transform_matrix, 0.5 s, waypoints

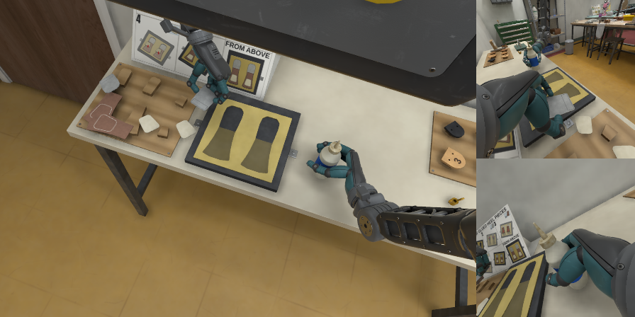R 180 -125 54, 20 89 -41, 97 -22 0, 39, tips 15 18 125, 21 72 126, 4 72 125, -12 72 122. L 211 190 88, -43 8 -90, 22 98 -2, 29, tips 15 -17 109, 16 -77 109, 6 -44 66, -10 -42 59. Base. Camera -280 -44 793, 45 12 -88, 35 -93 5
right matrix: 0.093 0.975 0.204 0.180 0.396 -0.224 0.890 -0.125 0.914 -0.002 -0.407 0.054; gripper: 0.039; thumb: 0.015 0.018 0.125; index: 0.021 0.072 0.126; middle: 0.004 0.072 0.125; ring: -0.012 0.072 0.122
left matrix: -0.876 0.218 -0.431 0.211 0.204 0.976 0.079 0.190 0.438 -0.018 -0.899 0.088; gripper: 0.029; thumb: 0.015 -0.017 0.109; index: 0.016 -0.077 0.109; middle: 0.006 -0.044 0.066; ring: -0.010 -0.042 0.059
base: 0.000 0.000 0.000

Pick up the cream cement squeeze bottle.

right matrix: 0.092 0.975 0.204 0.180 0.396 -0.224 0.890 -0.126 0.914 -0.002 -0.407 0.054; gripper: 0.021; thumb: 0.015 0.028 0.125; index: 0.021 0.061 0.126; middle: 0.004 0.063 0.125; ring: -0.012 0.064 0.122
left matrix: -0.907 -0.032 -0.420 0.226 -0.017 0.999 -0.040 0.119 0.421 -0.029 -0.906 0.043; gripper: 0.026; thumb: 0.016 -0.019 0.108; index: 0.016 -0.075 0.108; ring: -0.010 -0.042 0.058
